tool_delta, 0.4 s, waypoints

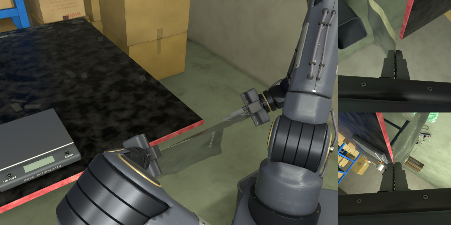R 199 610 743, -86 50 -9, 43 62 -66, 2. L -18 607 594, 35 55 76, -44 -62 66, 2. Camera 1524, 2 62 79, 100 -3 0

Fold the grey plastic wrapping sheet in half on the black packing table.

R500500500500500500502 L500500500500500500502
